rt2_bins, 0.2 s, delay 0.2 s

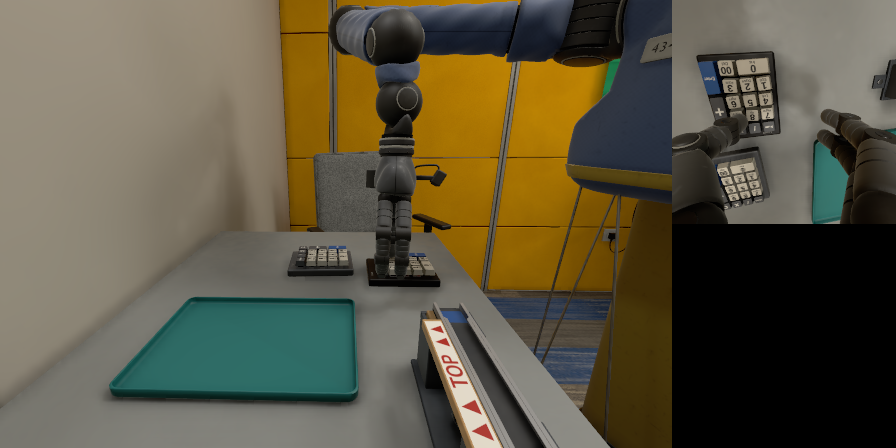R 609 -147 65, 6 11 -99, 48 87 13, 95, tips 0 -60 177, 15 58 178, -15 58 178. Base. Camera 881 320 286, -32 -90 -29, -94 34 -1

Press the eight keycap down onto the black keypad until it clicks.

0 128 128 121 128 128 128 95 128 128 128 128 128 128 128 128 128 128 128 128
